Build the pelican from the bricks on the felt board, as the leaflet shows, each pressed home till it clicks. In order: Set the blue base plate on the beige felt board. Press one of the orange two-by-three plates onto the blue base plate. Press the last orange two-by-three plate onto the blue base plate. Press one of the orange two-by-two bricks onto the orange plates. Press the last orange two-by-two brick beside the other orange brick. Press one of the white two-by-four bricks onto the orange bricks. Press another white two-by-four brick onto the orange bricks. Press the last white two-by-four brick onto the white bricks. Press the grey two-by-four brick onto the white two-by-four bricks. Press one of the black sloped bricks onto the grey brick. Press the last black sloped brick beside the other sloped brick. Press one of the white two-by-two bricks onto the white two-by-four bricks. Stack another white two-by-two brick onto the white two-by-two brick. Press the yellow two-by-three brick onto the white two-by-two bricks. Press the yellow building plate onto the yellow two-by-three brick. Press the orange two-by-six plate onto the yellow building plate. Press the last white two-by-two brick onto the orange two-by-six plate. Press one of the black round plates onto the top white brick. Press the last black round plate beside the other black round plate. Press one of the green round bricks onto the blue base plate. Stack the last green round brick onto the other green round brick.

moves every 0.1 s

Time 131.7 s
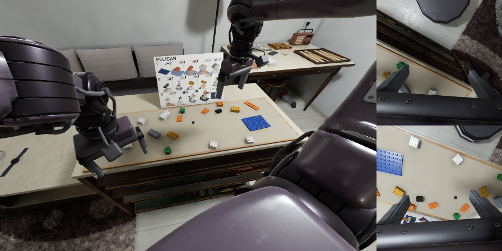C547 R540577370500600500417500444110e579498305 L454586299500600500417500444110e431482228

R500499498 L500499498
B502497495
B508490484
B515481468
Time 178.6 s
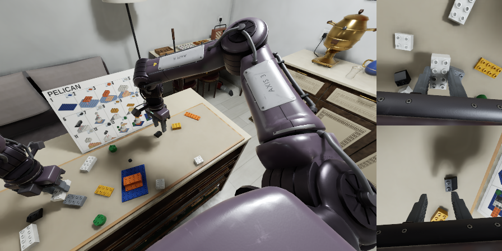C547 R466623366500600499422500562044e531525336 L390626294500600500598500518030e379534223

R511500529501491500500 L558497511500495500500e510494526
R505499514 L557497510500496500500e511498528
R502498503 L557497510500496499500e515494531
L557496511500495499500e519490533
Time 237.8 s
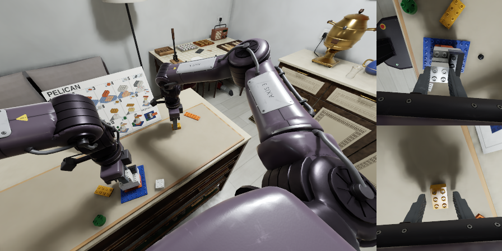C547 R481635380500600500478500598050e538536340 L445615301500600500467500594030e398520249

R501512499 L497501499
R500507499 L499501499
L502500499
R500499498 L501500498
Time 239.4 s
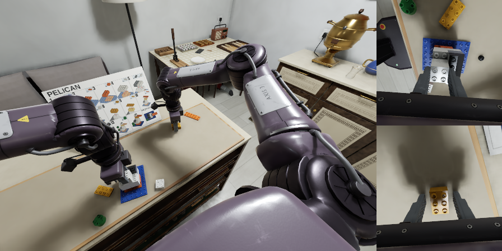C547 R481638380500600500477500597050e538539340 L444616301500600500466500594030e398521250

hold
R500499499500500500460 L501500499501500500519
R500499499500500500460
R500499498500500500460
L500500498500500500500
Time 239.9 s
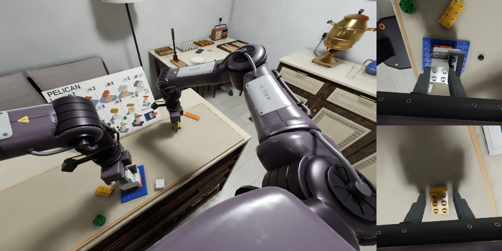C547 R481638380500600500477500597050e538539340 L445616301500600500467500594030e398521250

hold
R501499499500500500460
hold
hold
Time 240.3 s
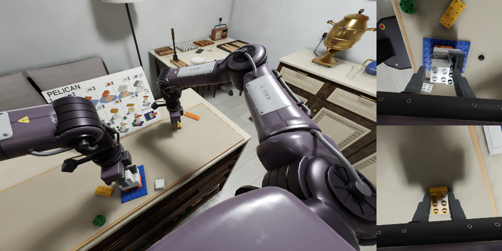C547 R481638380500600500477500597031e538539340 L445616301500600500467500594049e398521249

R500497498 L499497499
R499485496500501500500 L494487497500502500500
R496473491500504500500 L486479494500505500500
R489469475500512500500 L468487487500511500500e486491474
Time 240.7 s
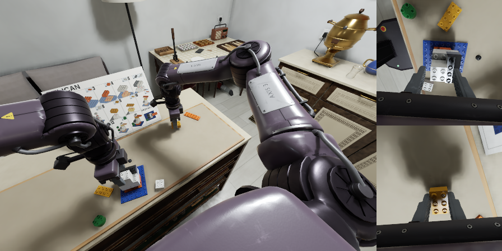C547 R480632378500600500479500598031e539536339 L442611300500600500470500595049e396518246

R482471459500520500500 L449500481500517500500e478497465
R477476451500525499500 L440508478500519500500e476502462
R476480448500527499500e490487496 L439510479500520500500e479504463
R477482448500527500500e486480493 L441511479500521500500e483505465
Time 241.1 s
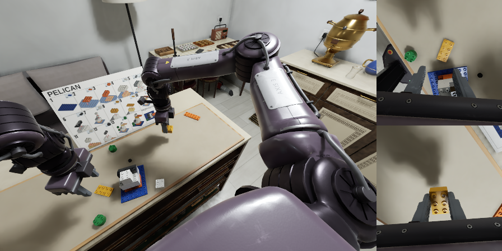C547 R471622359500600500514500599031e540531339 L418613293500600500497500600049e387518230

R478481449500528500500e483480493 L444510480500519500500e487506469
R478481448499528500500e480482492 L458514484500515501500
R478482448499528500500e477481490 L474517490500510501500e492513492
R478482449500528500500e476483489 L488512495
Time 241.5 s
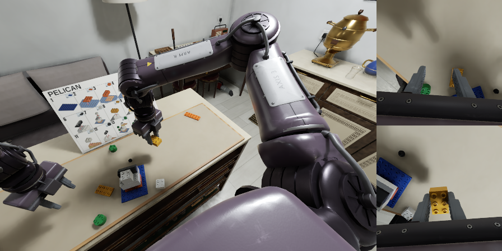C547 R461614337500600500553500585031e532522335 L399620286501600500520500598049e382522219

R478482449500528500500e474484487
R478482449499527500500e473484485
R478482449499527501500e472482481
R479486451500527500500e472488483
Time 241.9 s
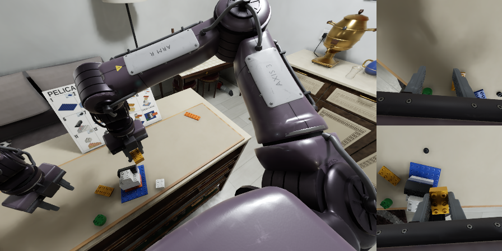C547 R451606315500600500583500556031e521514328 L398621286500600500520500598049e381523219

R481492455500524500500e472498487
R488504471500516500500
R495513487500508500500
R500511497
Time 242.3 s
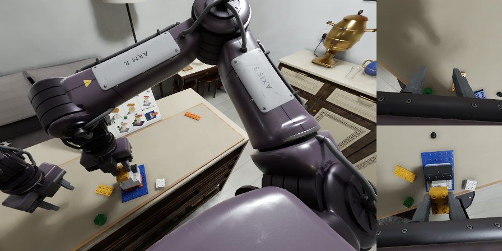C547 R445607302501600500594499534031e512515325 L398621286500600500520500598049e382523220

hold
hold
hold
hold
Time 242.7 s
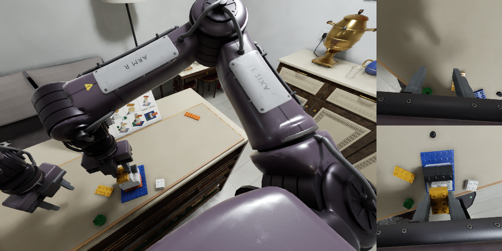C547 R445608301500600500594500533031e512515325 L398621286500600500520500598049e381523219

hold
R502500501 L502499501
R503500501 L503499501
hold
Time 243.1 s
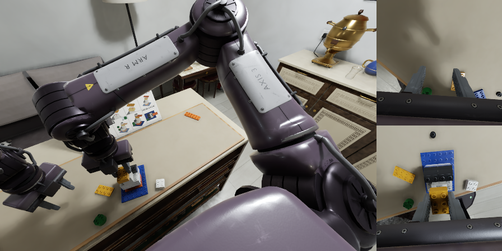C547 R445608302500600500594500534031e512515325 L398621286500600500520500598049e382523220

R502499500
hold
hold
R502502499
R503504499
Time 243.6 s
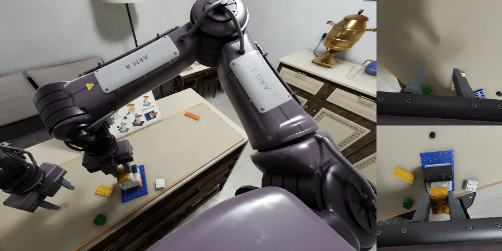C547 R445608302500600500594500534031e512515325 L398621286500600500520500598049e382523220

R503505500
R502504500
R499502500
R498501500
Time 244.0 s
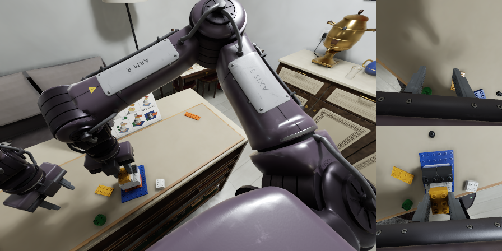C547 R445610302500600500594500533031e511516326 L398621286500600500520500598049e381523220

R501501501
R503500500500501501500
R503500499
R501500497
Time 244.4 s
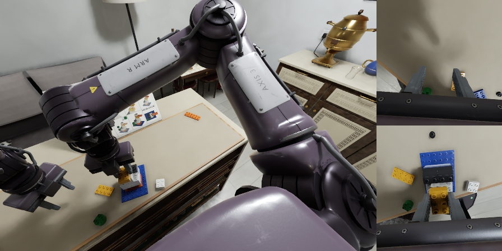C547 R445610302500600500594500533031e512516326 L398621286500600500520500598049e382523220

R500500498
R501501500
R502505501
R503509501 L501499500
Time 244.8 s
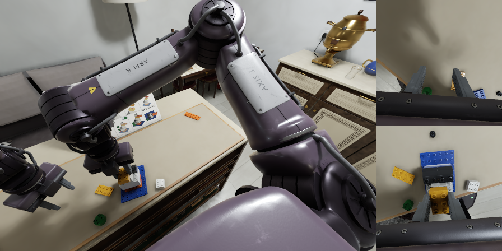C547 R445611302500600500594500533031e511517326 L398621286500600500520500598049e382523220

R503509501
hold
R502504501
R502500501
hold
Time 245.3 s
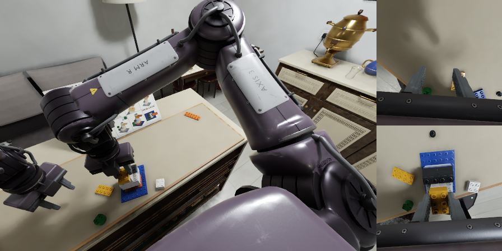C547 R445611302500600500594500533031e511517327 L398621287500600500520500598049e382523220

hold
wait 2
R502500499500500500519
hold
hold
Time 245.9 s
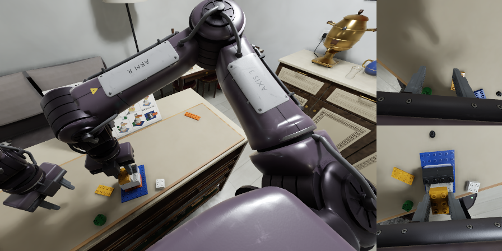C547 R445611302500600500594500533031e512517326 L398621286500600500520500598049e382523220

hold
hold
R501499500
R501497500
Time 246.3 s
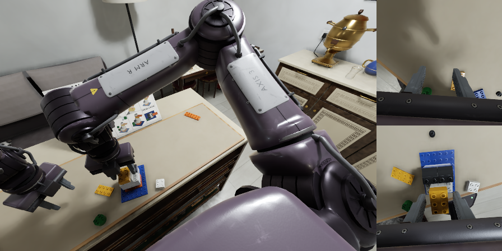C547 R445611302500600500594500533050e512517326 L398621286500600500520500598049e382523220

R502486501
R505476506500499500500 L503500501
R514479522500495500500 L512503506
R523488540500492500500e530491507 L523507513
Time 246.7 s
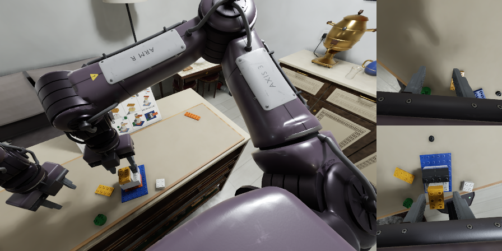C547 R448604306500600500593500536050e517514327 L400621288500600500520500598049e382523222

R528500551500490500500 L534512522
R529508553500489500500 L539516526
R529511552500489500500 L530520520
R528511551500490500500 L518520511
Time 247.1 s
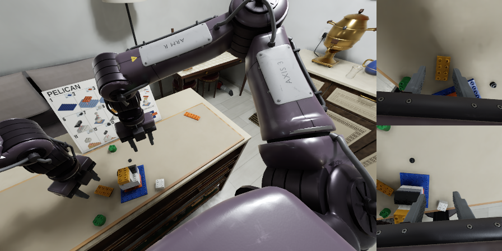C547 R459606328500600500586500550050e531514330 L413628296500600499520501598049e386526235

R527511550500490500500 L508512504
R527511549501489500500e517504504 L503504499
R528511550501489500500
R528510551501490500500e512513507
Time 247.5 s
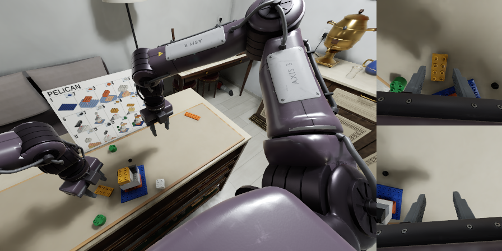C547 R471611351500600500577500563050e540516333 L416632298500600500520500598049e387528238

R528512551500490500500e509516508
R528512552500489500500e507518508
R528511551501489500500e502517507
R528511550501489500500e497517507
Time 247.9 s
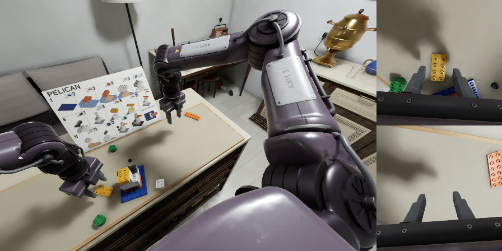C547 R484617374500600499566501575050e544523336 L416632298500600500520500598049e386528238

R528511550501489500500e492518507
R527511550501489500500e486521507
R526515548501490500500e479526507
R524519544501491500500e473531506
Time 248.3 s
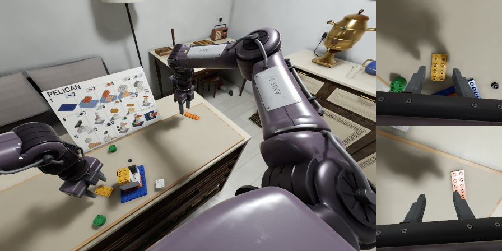C547 R496623397500600499554501584050e540532339 L416632298500600500520500598049e386528238

R516523529501493500500e475529504
R507524512e482525502
R502515502501499500500e489517501
hold
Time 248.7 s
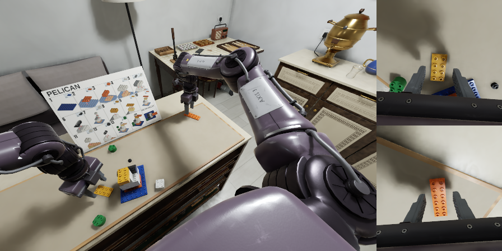C547 R500632405500600499548500588050e535541340 L416632297500600500520500598049e386528238

hold
hold
hold
hold
R499499497 L499499499
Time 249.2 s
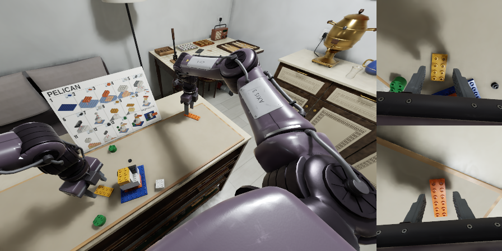C547 R500632405500600500548500588050e535541340 L416632297500600500520500598049e386528238

R499498495 L499499498
hold
hold
hold
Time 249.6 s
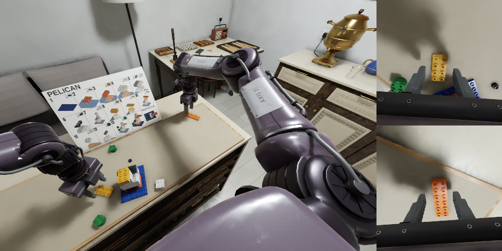C547 R500632405500600500548500588050e536541340 L415632297500600500520500598049e386528238

L499509499
L499517499
L500518499
R500499498 L500514499e502507507
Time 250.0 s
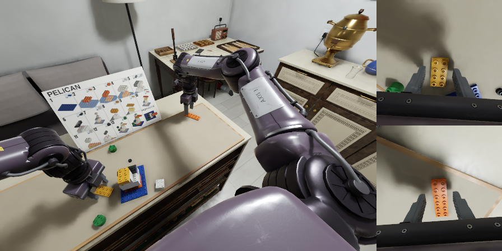C547 R500632405500600500548500588050e536541340 L415638297500600500520500598049e386531239

L500508498e502502504
hold
hold
hold
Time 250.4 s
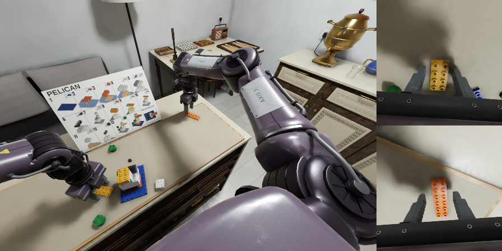C547 R500632405500600500548500588050e535541340 L415640297500600500520500598049e387531240

L500499499500500500460
L500499499500500500460
L500499499500500500460
L500499499501500500460
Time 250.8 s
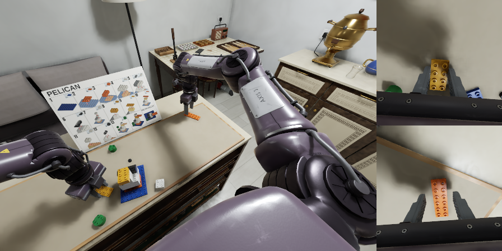C547 R500632405500600500548500588050e535541340 L415639297500600500520500598031e387531240

L500500498501500500469
L500500498500500500500
L500498498
L500487499
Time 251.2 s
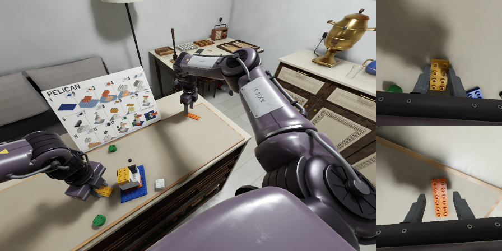C547 R500632405500600500548500588050e535541340 L415639297500600500521500598031e386531240

L500474499
L500460499
L501451499500501500500
L505447499500505500500e507473491
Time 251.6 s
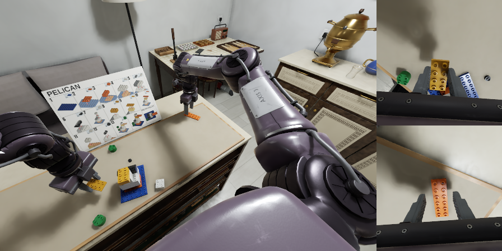C547 R500632405500600500548500588050e535541340 L416620297500600501522499598031e387524235

L512450499499511500500e510473495
L521461500499520500500e513478502
L528472501500527500500e515482508
L531481501500530500500e515485511
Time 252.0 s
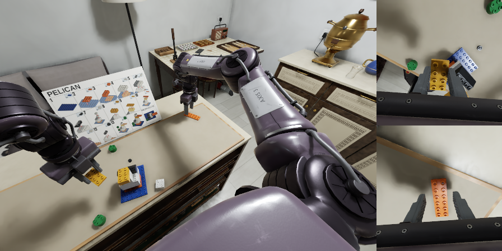C547 R500632405500600500548500588050e535541340 L425605298500600500552500585031e392513234

L532487502500531500500e515488513
L531490501500531500500e516490513
L531490501500531500500
L529494501500529499500
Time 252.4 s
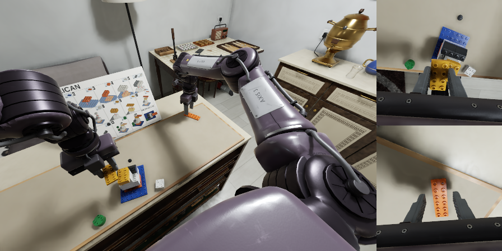C547 R500632405500600500548500588050e535541340 L439600299499600500586501552031e398508239

L526500500500525499500
L516509499500516500500
L507514499501507500500
L501511499
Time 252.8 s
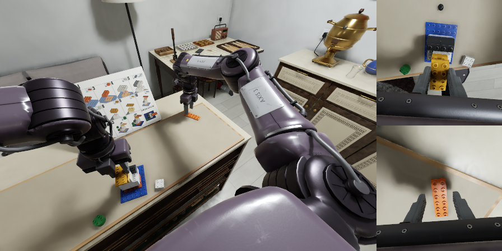C547 R500632405500600500548500588050e535541340 L445604299500600500594500533031e402508243

hold
hold
L500499498500500500500
R501500498
